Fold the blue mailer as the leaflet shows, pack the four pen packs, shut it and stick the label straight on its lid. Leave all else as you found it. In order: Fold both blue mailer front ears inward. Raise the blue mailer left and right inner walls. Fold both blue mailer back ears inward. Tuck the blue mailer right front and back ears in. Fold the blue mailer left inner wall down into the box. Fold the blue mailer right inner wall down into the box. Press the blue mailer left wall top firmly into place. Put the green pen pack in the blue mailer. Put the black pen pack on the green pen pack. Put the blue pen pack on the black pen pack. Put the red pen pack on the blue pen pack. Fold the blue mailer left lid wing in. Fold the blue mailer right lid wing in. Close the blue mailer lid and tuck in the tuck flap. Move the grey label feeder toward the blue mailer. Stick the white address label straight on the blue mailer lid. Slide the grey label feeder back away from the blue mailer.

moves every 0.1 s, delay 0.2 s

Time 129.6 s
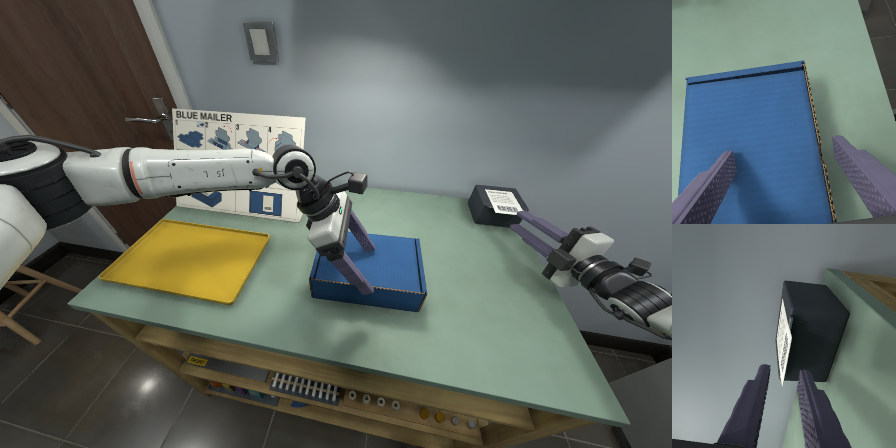C542 R619607370481513597497599486029e627570235 L518607330551585492485500401102e413540308 E510542

R502502510 L491484505498500507500
R504503520e493496523 L483465515500500512460
R504502523e492493528 L479464531502500513460
R505502521e491495526 L474475542502500513460
R504502517e491497520 L473481547502500513460
R503501512500501500470e493497515 L474484544503500512460
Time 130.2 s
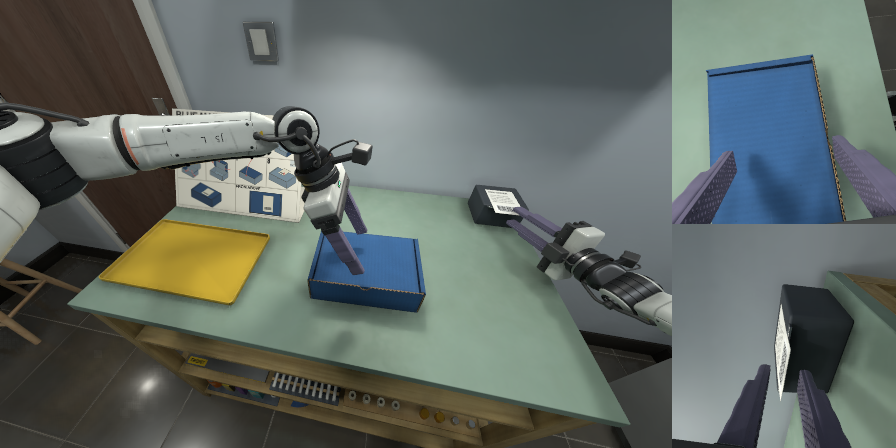C542 R621608379481513597497599486029e623568246 L508594342535594494485499401076e419530309 E510542

L484490527502500507460
R500501501500500500500 L495496509501500503463
R500500500 L500500501501500501500
hold
hold
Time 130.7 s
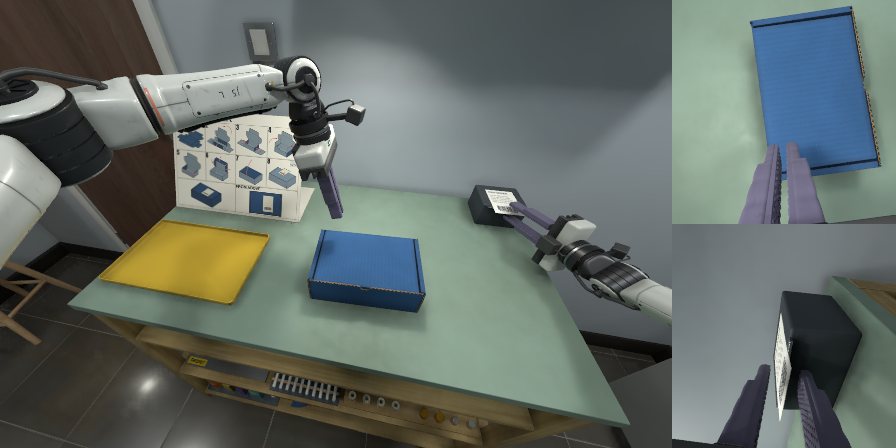C542 R621608382481513597497599486004e621567250 L501589354524597496485500401000e426526310 E510542

hold
R500496500503500500500
R500493500507500499500
R499489497509500499500
R497484490509500498500
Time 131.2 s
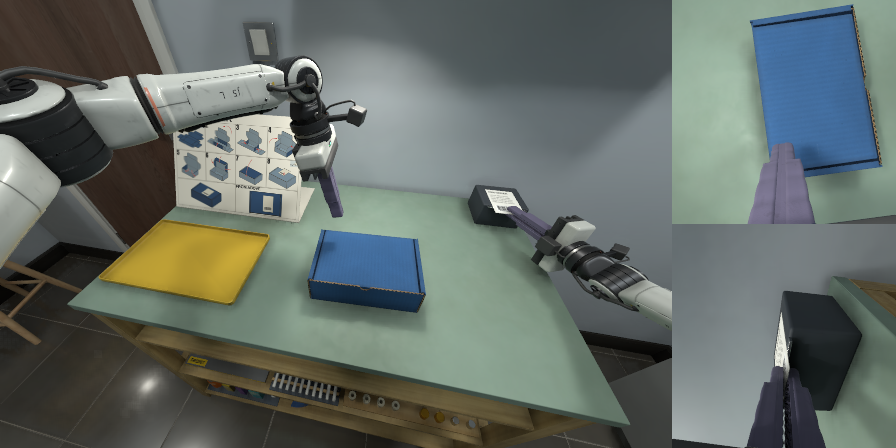C542 R621608382482509598498599490003e620570249 L501589354524597496485500401000e426526310 E510542

R490478471509499499500
R483473452509498499500
R477468445511497498500
R469465449513496498500
R460468458514497499500
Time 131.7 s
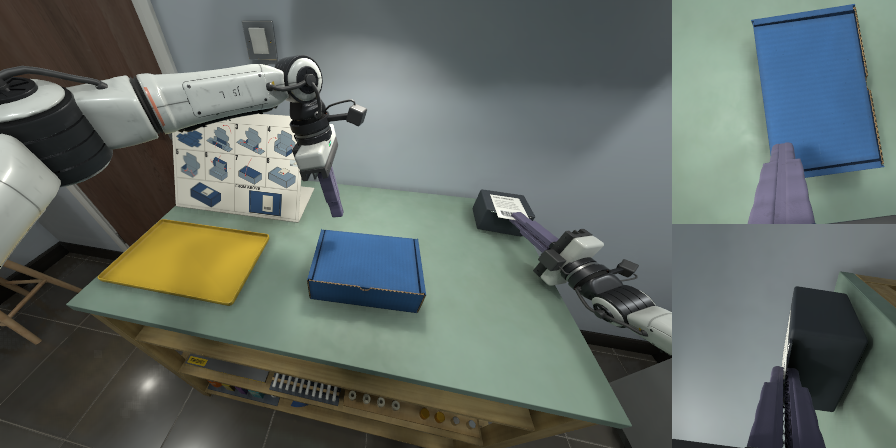C542 R616606366482503598500600496004e627570228 L501590354524597496485500401000e426526310 E510542

R453472465515497499500e499509474
R447475472515497499500
R444477478515497499500
R442478481514498499500
R441480481512499499500
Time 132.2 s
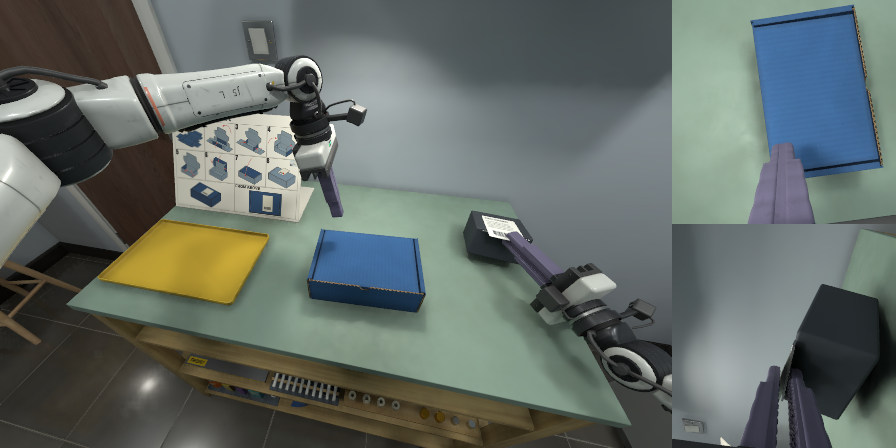C542 R593600345478495597502600505011e627574213 L501589354524597496485500401000e426526310 E510542

R441483480
R443483481
R442484484
R440486488
R439487491508499500500e467536511
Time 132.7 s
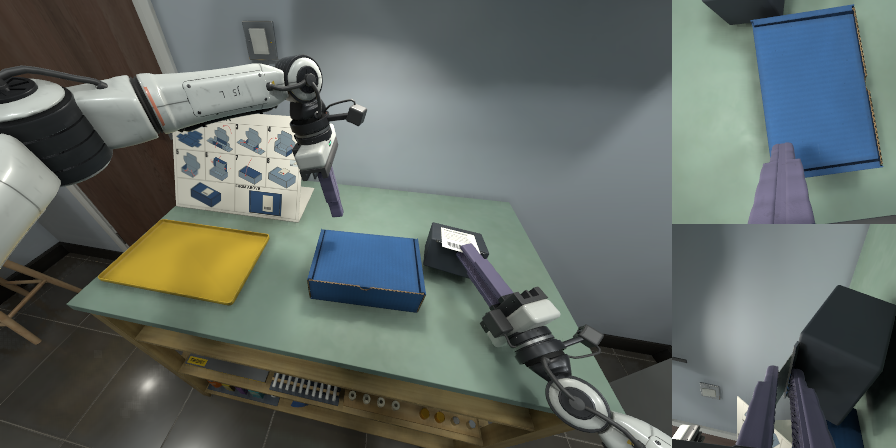C542 R561598335477491597502599510013e618588210 L501589354524597496485500401000e426526310 E510542

R436499492e464533513
R438506495e461532513
R443505496e461527512
R465503497
R488501499
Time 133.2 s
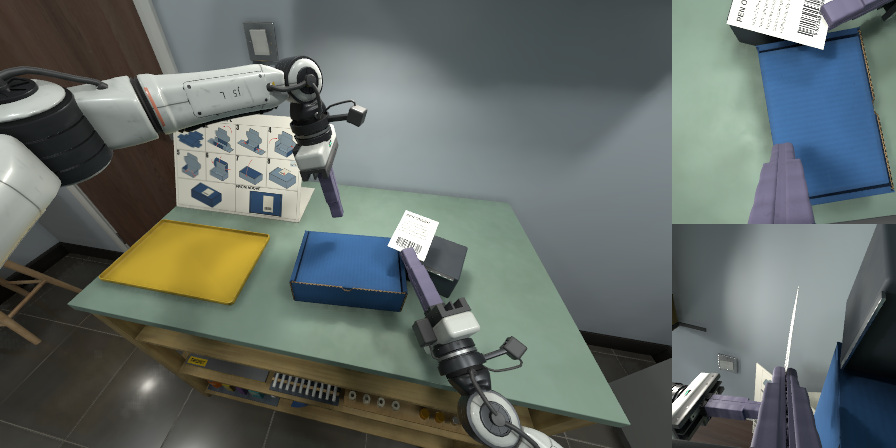C542 R526595331477484596502598517000e598607217 L501589354524597496485500401000e426526310 E510542

L500500500
hold
R500501499
hold
R494502498500494499500 L504502498500500501500
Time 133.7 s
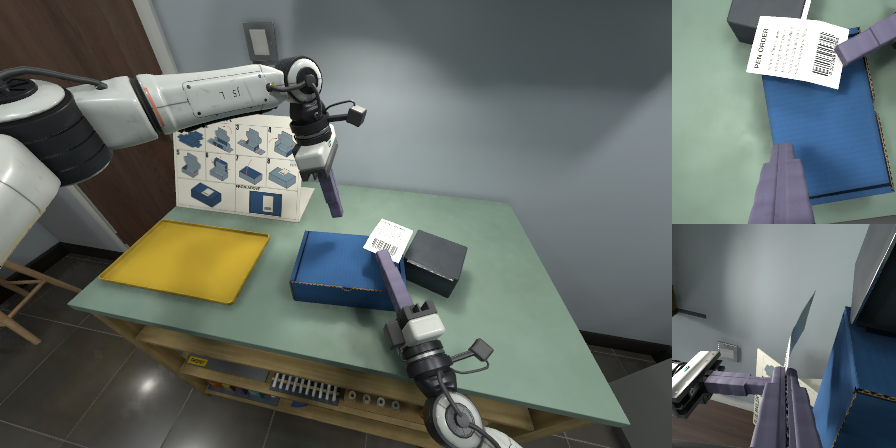C542 R523595331477484596502598517000e596608218 L501589354524597496485500401000e426526310 E510542

R483503496499484497500 L510505495501499504500
R477504493499478497500 L514509493501499506500
R475503492499476497500 L515511492501499506500
R480507493497481497500 L513513494501499506500
R491512496494491499500 L512515496501500506500
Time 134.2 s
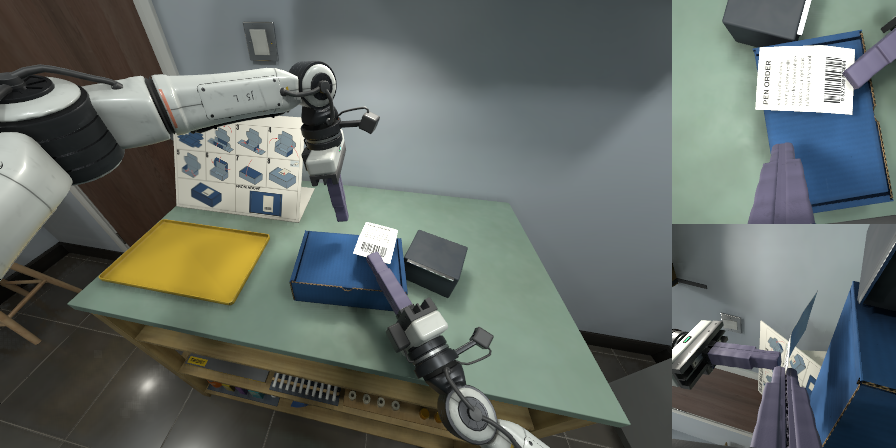C542 R515596329453486587501599517000e604602222 L505592352517598498486500401000e433526311 E510542

R498514497492497501500 L511516497501500506500
R499513497490499501500 L510516498501499506500
R500512497489500501500 L509517499501499506500
R500511498490500501500 L508518499501499506500
R500508498492500500500 L506517499501499505500
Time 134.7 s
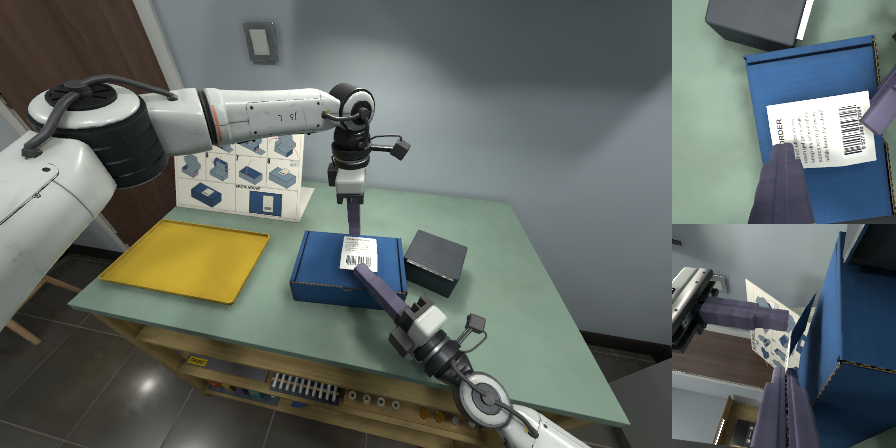C542 R511603327442499581500600501000e609597225 L512602350504600499487500401000e445528311 E510542

L503515499
R500504499499500500512 L501511500
R500503499
hold
L500504501
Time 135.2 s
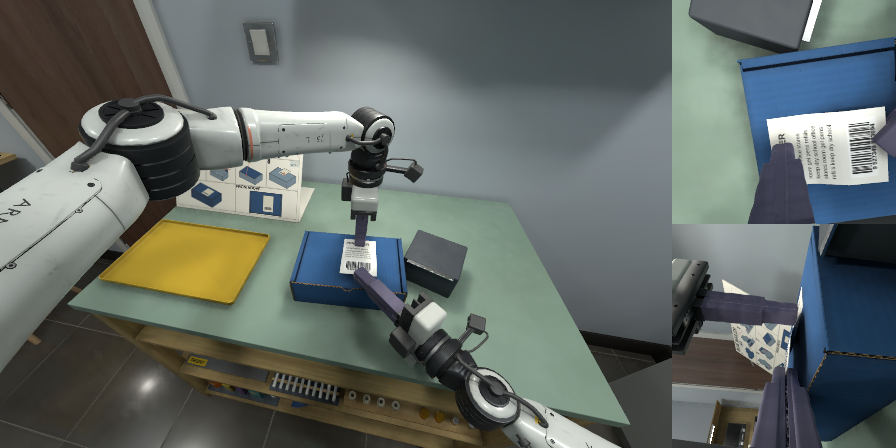C542 R511605327442504581499600494000e611595229 L514608350500600500488500401000e450531312 E510542

hold
hold
R500507496
R499505490
R498504480
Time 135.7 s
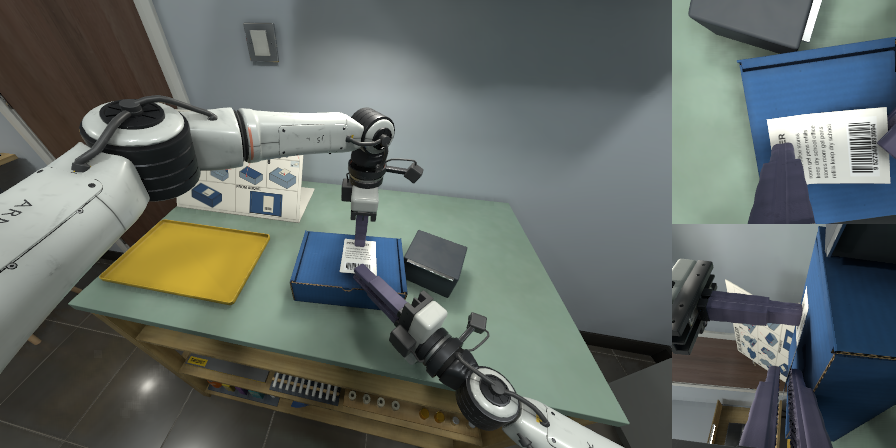C542 R511603327442504581500600495010e612594229 L514608350500600501488501401000e450531312 E510542

R497504471
R497501475500500501532
R498501488
hold
hold
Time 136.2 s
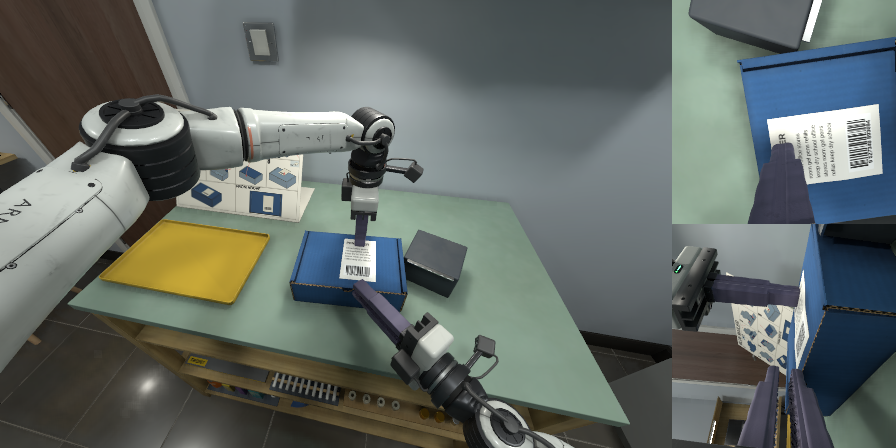C542 R510604316442504581499600494016e613595222 L514608350500600500488500401000e450531312 E510542

hold
hold
R500501502
R501503504
R501504505 L499504495
L498505486
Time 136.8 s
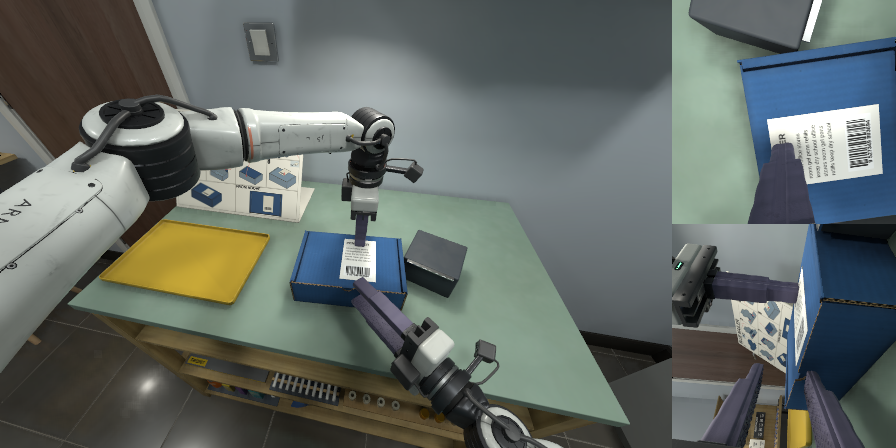C542 R510605316442504581499600494044e612595222 L514608350500600500488500401000e450531312 E510542

L497506476
L496506469
L496506468
L496506468
L496506469
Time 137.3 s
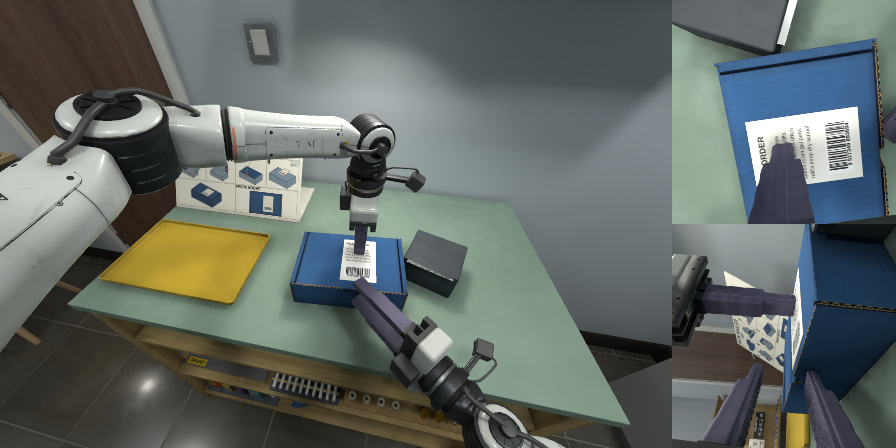C542 R510605317442504581499600494044e612595221 L513608340500600503488503401000e443528312 E510542

L497506471e492495499
L497506476
L498505484
hold
hold
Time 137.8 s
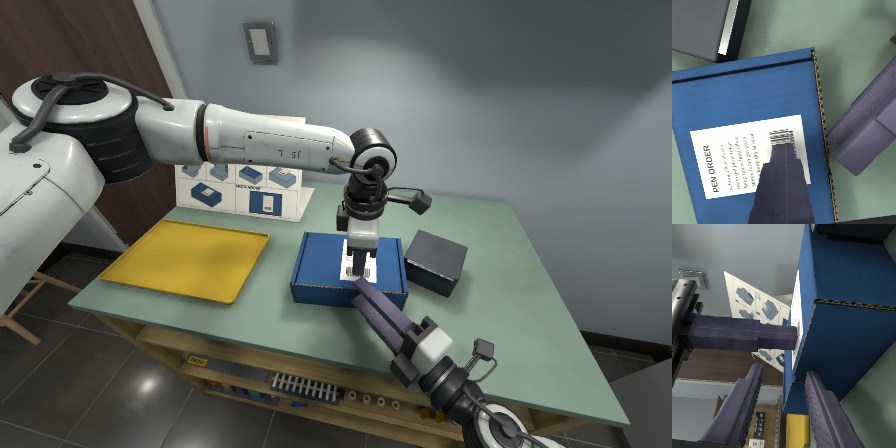C542 R510605316442504581499600494044e612595222 L511608328500600503488503401000e439525311 E510542

L499505495
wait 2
R505495499 L495491496
R510488496 L489476497498500500540
R511478495 L475465502499500497540
R512473499 L460466503498500494540
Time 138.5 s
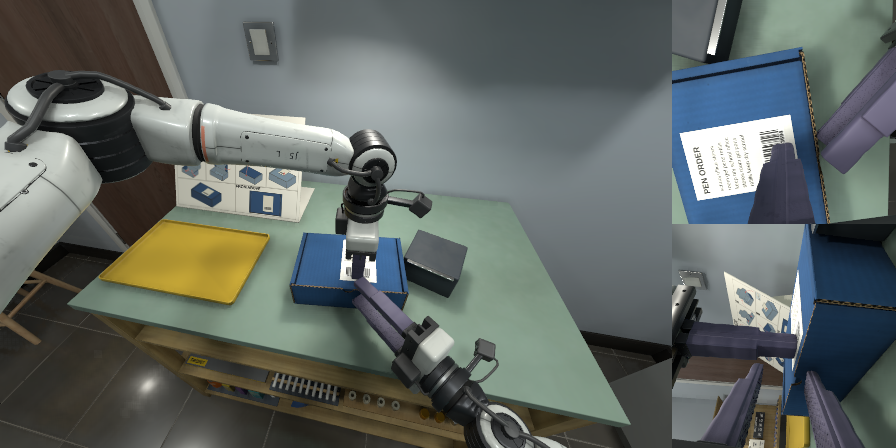C542 R512603315442504581499600494044e614593221 L509604327500600501488501401000e436523311 E510542

R515475509 L452469507499500492540
R520481517500501499500 L450472509499500492540
R523488522498502492500 L451476511499500493537
R522492524496504483500e516462530 L451479513498500493500
R520495523494506478500e510466532 L455482514499500493500
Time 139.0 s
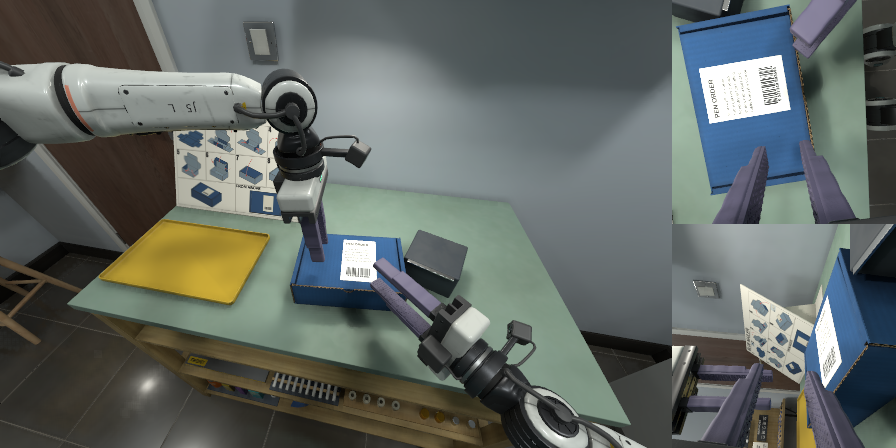C542 R522591322443508582504600493044e624579226 L484587331514599500489501401060e405521302 E510542

R519498520493506475500e503475530 L459485512499500494500
R519499518492506472500e498478534 L466487510499500496500
R522501520491507469500 L481493506
R525503520491508466540 L495498502500500500500
R529505518490508464540
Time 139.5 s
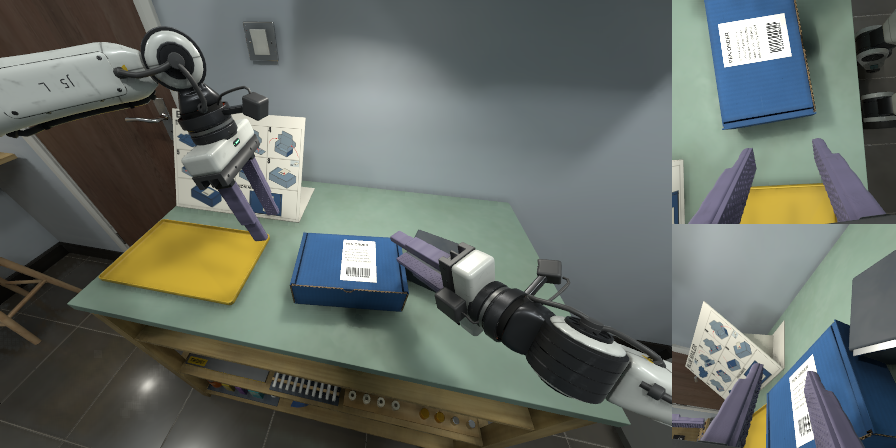C542 R533589333467543584550584477044e625564246 L464579337524597498488501401060e389524292 E510542

R531507515490508464540
R531510511491509464540
R532512509491509465540
R532513508491509465540
R528511506492508469540
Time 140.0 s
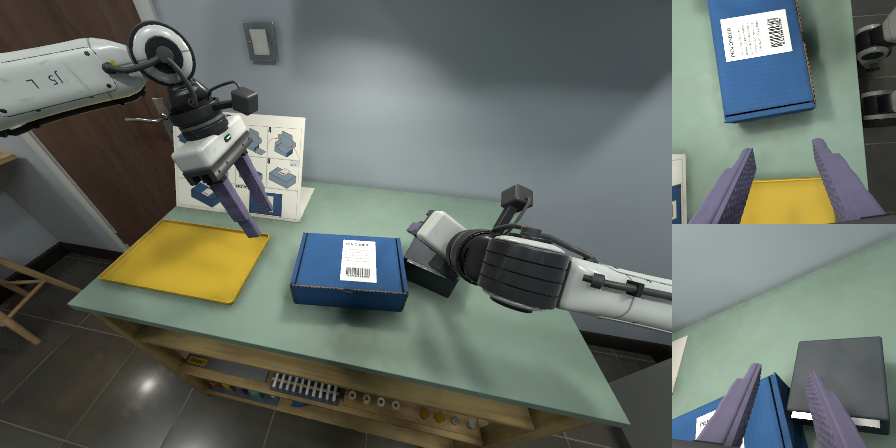C542 R548593340512563577584535458070e611554269 L464579337524597498488501401060e389524292 E510542

R515505503496505482540
R504502501499502495540
R501501500500500500540 L501500499
R500501500500500501523
hold
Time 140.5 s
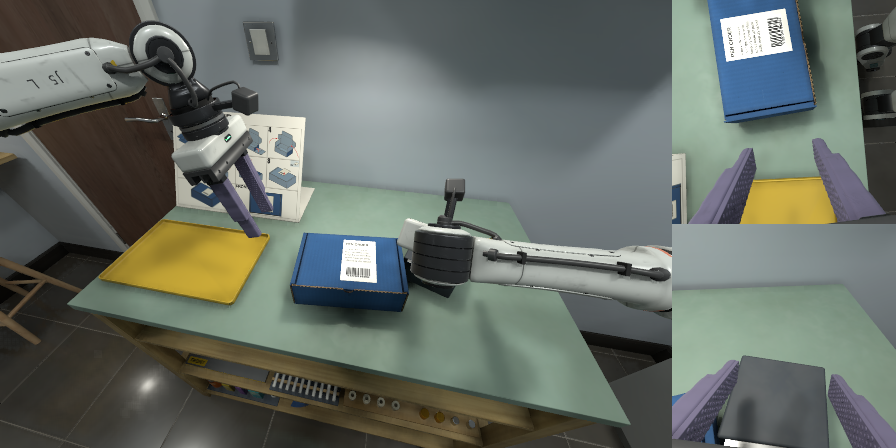C542 R558596343541560568586500449116e602552276 L464579337524597498488501401060e389524292 E510542

hold
hold
hold
hold
hold
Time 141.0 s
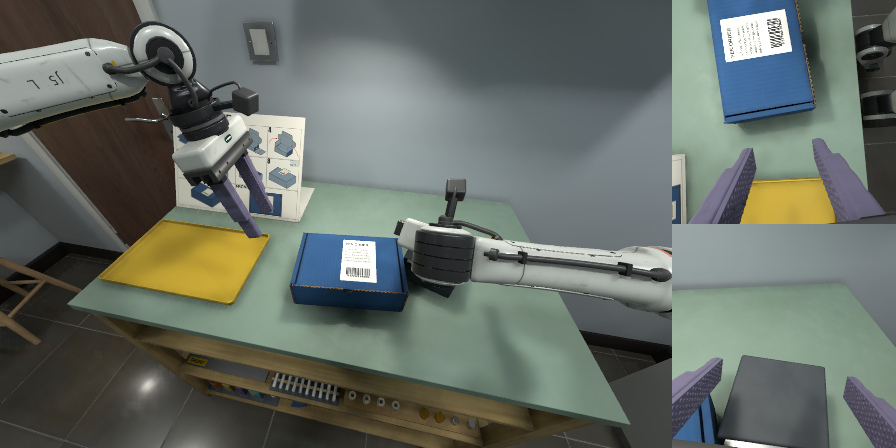C542 R558597343541560568586500449128e603552276 L465579337524597498489501401060e389524292 E510542

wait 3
R500500499
hold
hold
R504516505
R507531511
R507532512
R506525509e499506499
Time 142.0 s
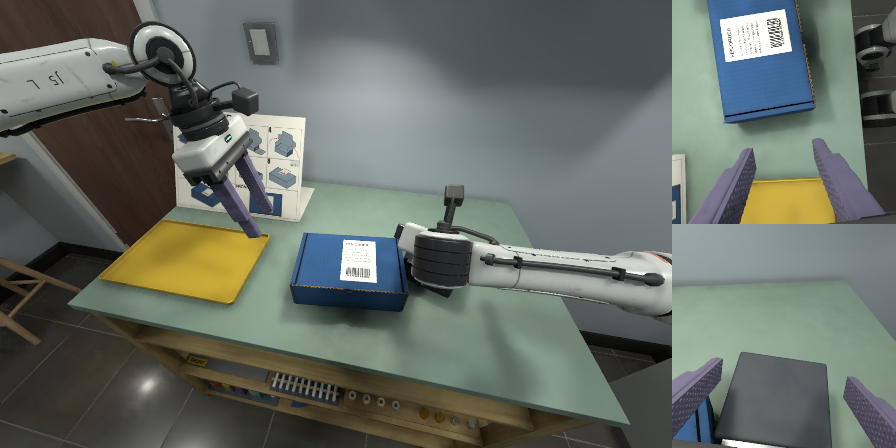C542 R559604345541560568586500448128e603555275 L465579337524597498489501401060e389524292 E510542

R504516506e499502500
R503508505e500503499
R501505503
R501501501
hold
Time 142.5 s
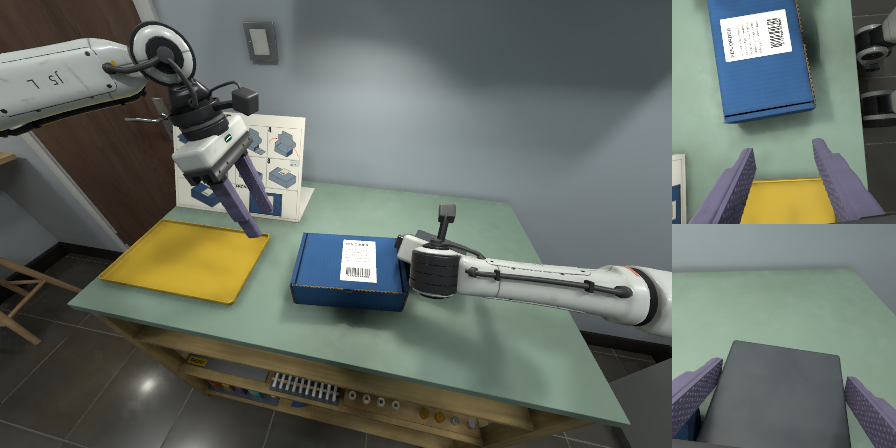C542 R561612348541560568586500448128e603557275 L465579337524597498489501401060e389524292 E510542

R500500500500500500472
R500500500
hold
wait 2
L500500500
hold
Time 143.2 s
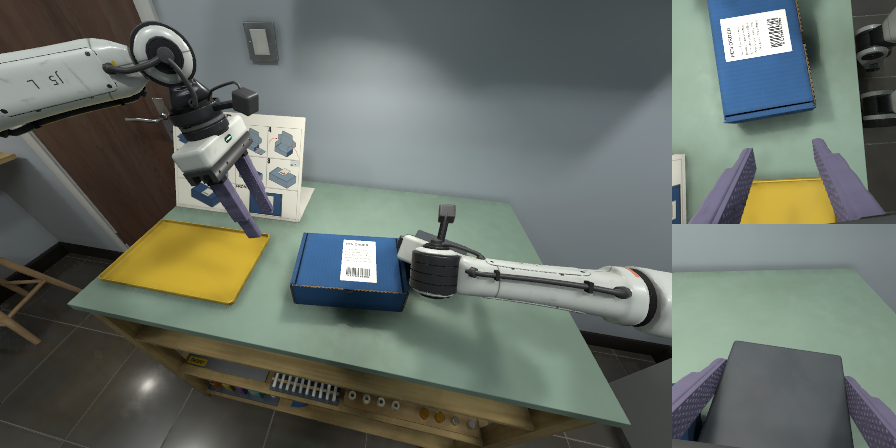C542 R561612348541560569586500449120e603557275 L465579337524597498488501401060e389524292 E510542

hold
R505495501
R511490505
R524485518
R536480532502500499500
R541479540503497498500
R536477536503493500500
R536479533503492500500
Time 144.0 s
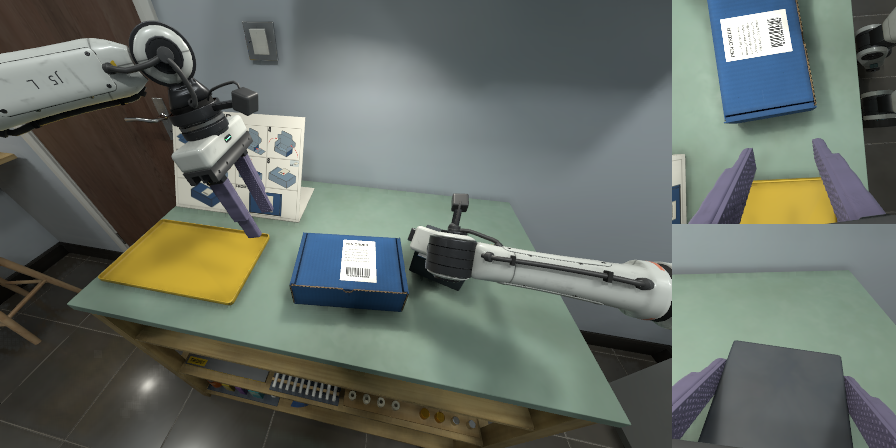C542 R575610359539562568587499451120e608553270 L464579336524597498489501401060e389524291 E510542

R537482534503491499500
R538486535502491499500
R538484536502491499500
R537482536503491500500
R537482535503491500500
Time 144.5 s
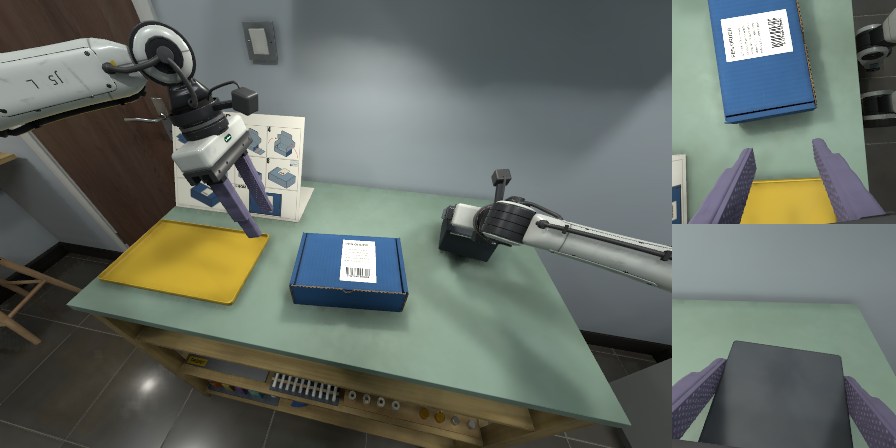C542 R596610377527562574594500466120e615551264 L464579336524597498489501401060e389524292 E510542

R538484535502492499500
R536485534502493499500
R530486530503495499500
R525487526
R521489523
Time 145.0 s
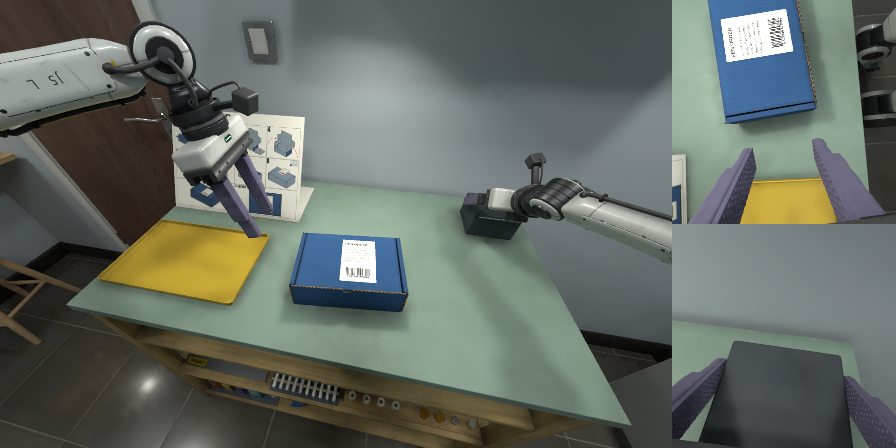C542 R615611393516563576598500480120e610550269 L464579336524597498489501401060e389524291 E510542

R513488515
hold
R501488503
hold
R499488502
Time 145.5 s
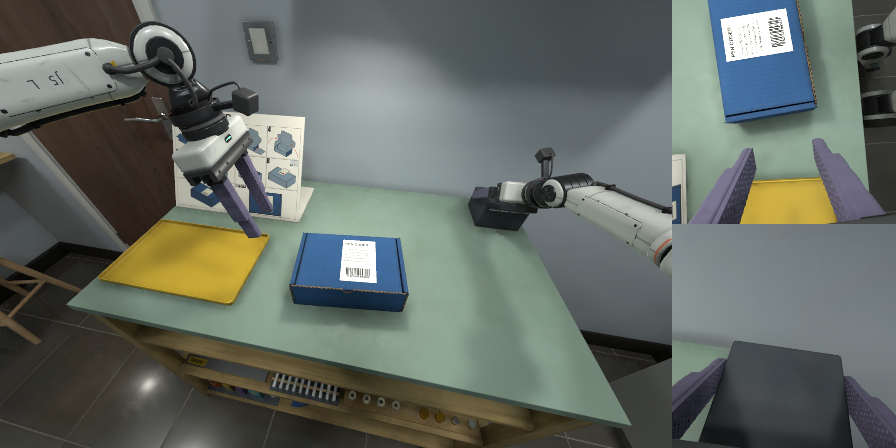C542 R623612401515562577598500480120e602553275 L464579336524597498488501401060e389524292 E510542

R499488501502500500500
hold
hold
R499488500
R499486500 L498499497
R499484501 L498498497
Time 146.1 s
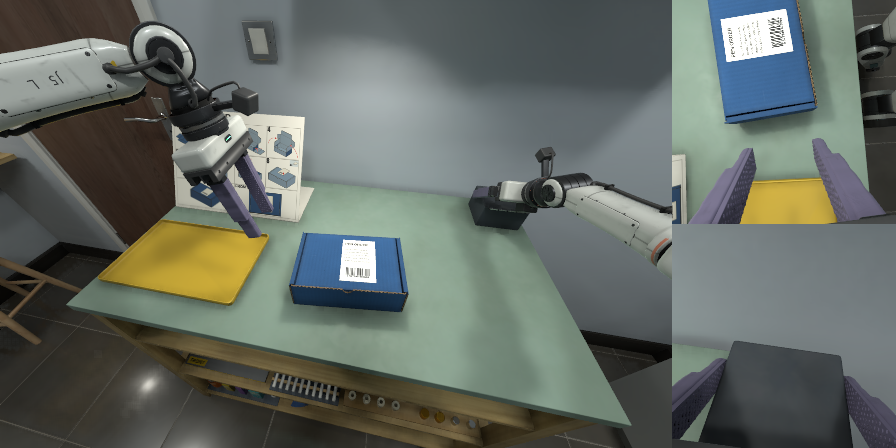C542 R623611401516561577598500480120e602553275 L464579336524597498488501401060e389524292 E510542

R499483501 L498498497
R498485501
L498499498
hold
hold
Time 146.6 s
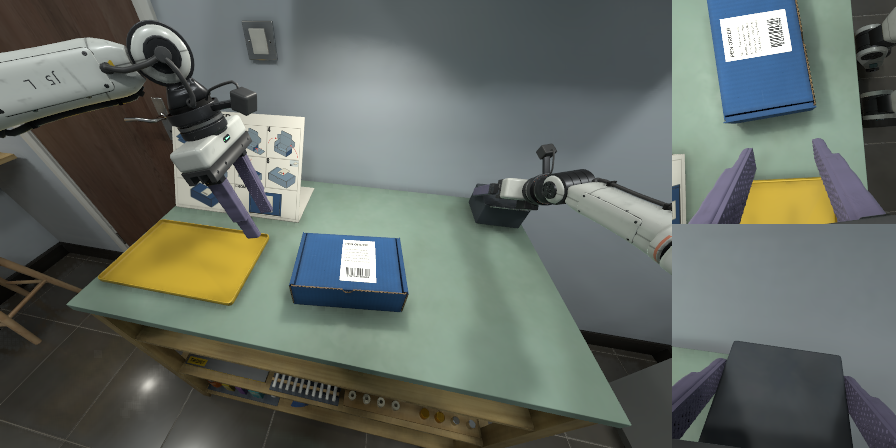C542 R623610401516561577598500480120e602553276 L464579336524597498489501401060e388524291 E510542

R499492500
R499496500
R499495499 L499499498
R501496501501500500510
R501494501
hold
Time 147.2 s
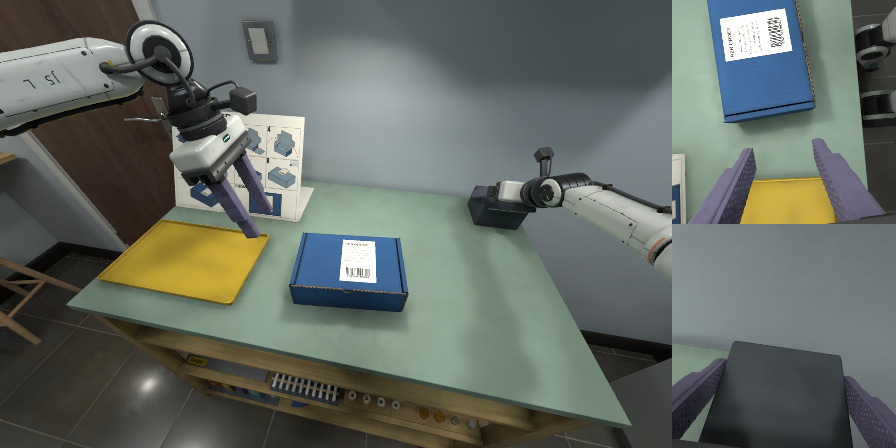C542 R623612402515561577598500480120e600554277 L464579336524597498489501401060e389524292 E510542

hold
hold
hold
hold
hold
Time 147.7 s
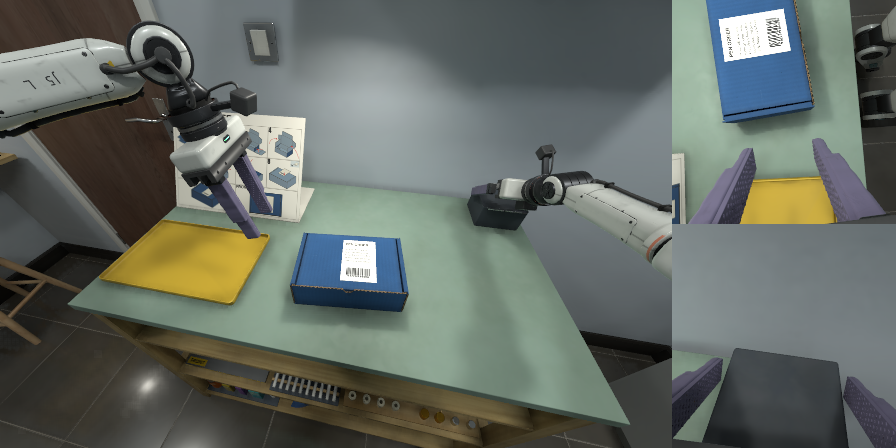C542 R623610402515560578598500480128e601554277 L464579336524597498488501401060e389524292 E510542

hold
hold
hold
hold
hold
R500501500
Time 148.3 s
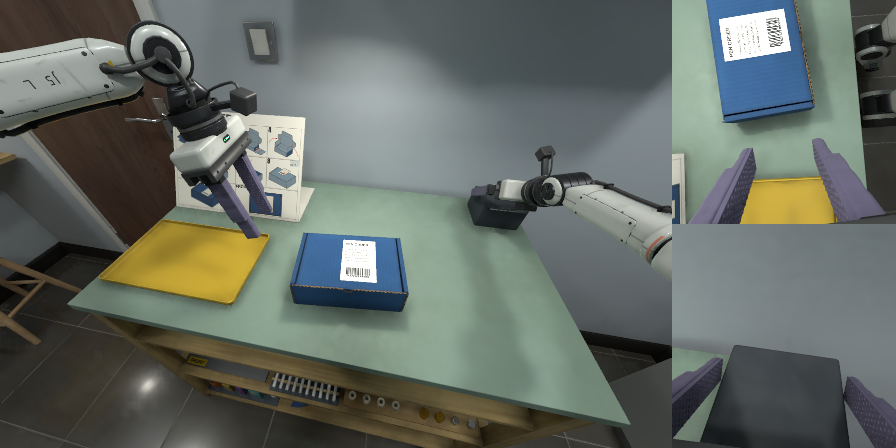C542 R623610402515560578598500480128e601554277 L464579336524597498489501401060e389524292 E510542

R500503500
R500504500
R500503499
hold
R500501500
hold
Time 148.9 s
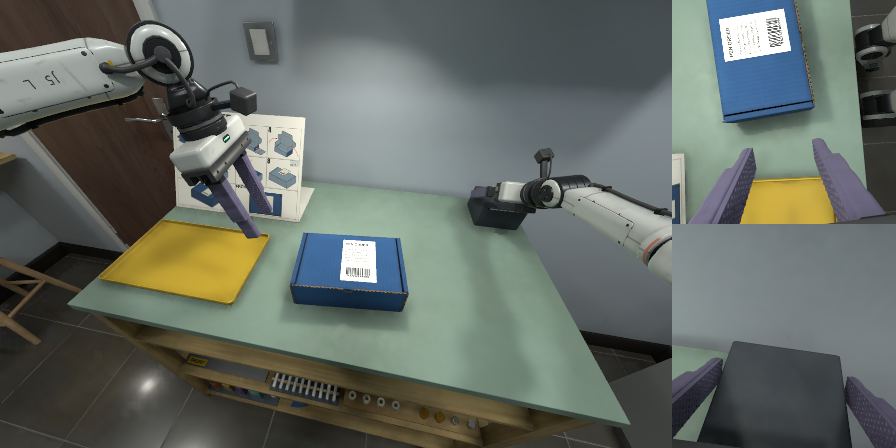C542 R623612402515561578598500480128e601555277 L464579336524597498488501401060e389524292 E510542

R500500500
R500498499
R499490493e516487490
R497482485
R496475473500500500500
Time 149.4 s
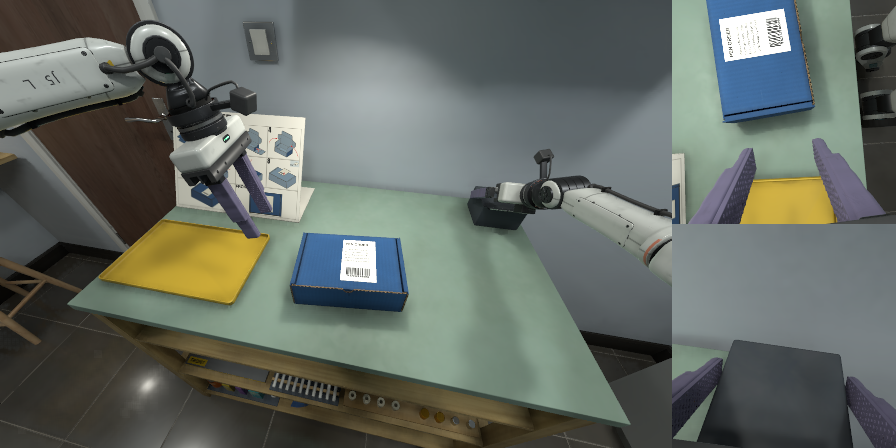C542 R623611401515561578598500480128e604552275 L464579336524597498488501401060e389524292 E510542

R493471466
R492469462
R492468462
R492467462
R492469464
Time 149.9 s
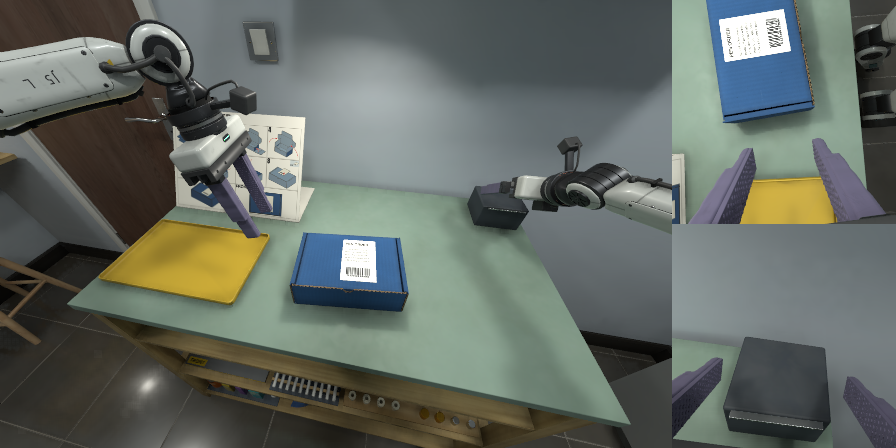C542 R620596385516560579598500480128e622541257 L464579336524597498488501401060e389524292 E510542

R495480477
hold
R500500500
hold
hold
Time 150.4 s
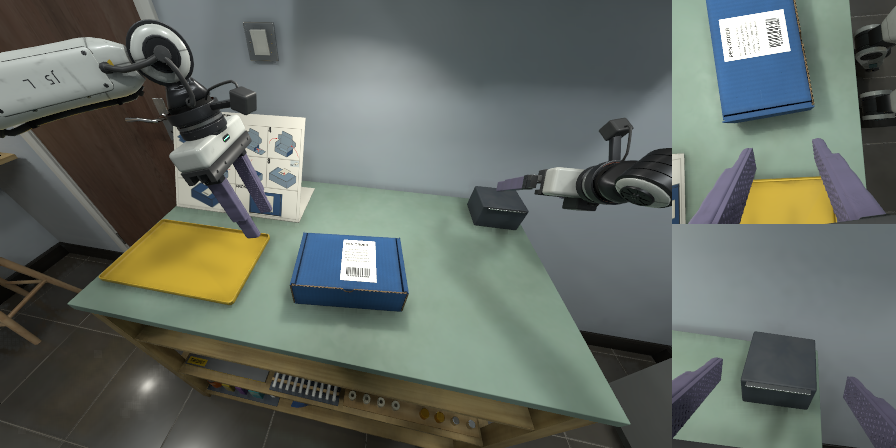C542 R617585372516560578598500480128e628538248 L464579336524597498489501401060e389524292 E510542

R500500500
hold
hold
hold
hold
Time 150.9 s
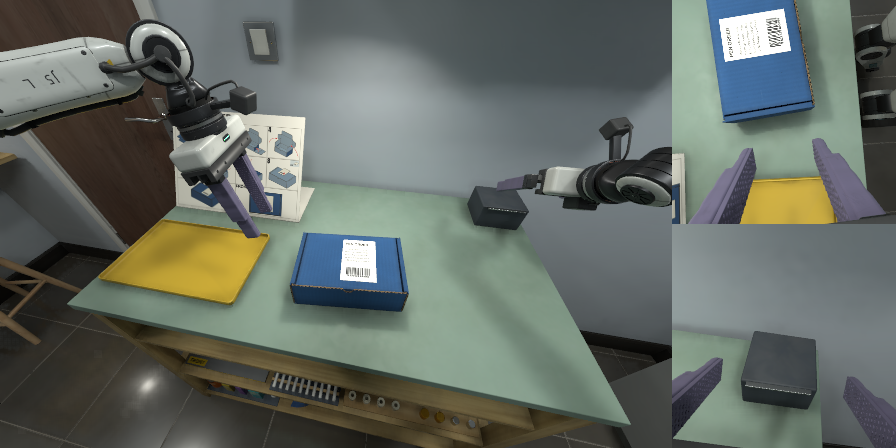C542 R617585373516560578598500480128e628538248 L464579336524597498489501401060e389524292 E510542

hold
hold
hold
hold
hold
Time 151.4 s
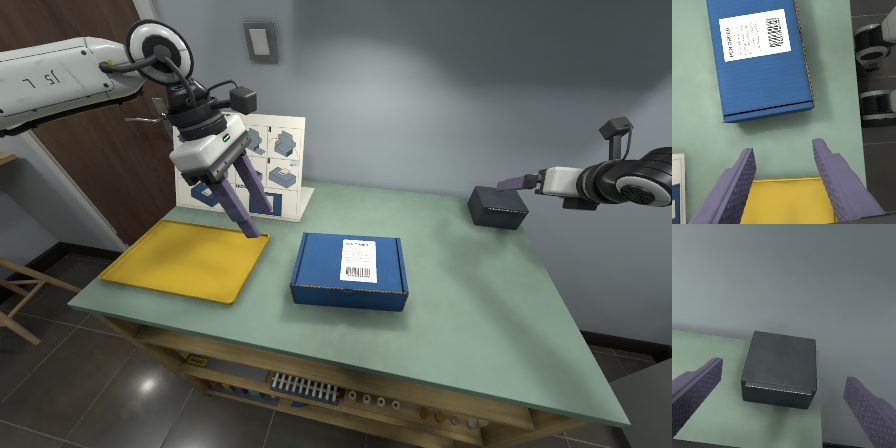C542 R617585373516560578598500480128e628538248 L464579336524597498488501401060e389524292 E510542

done
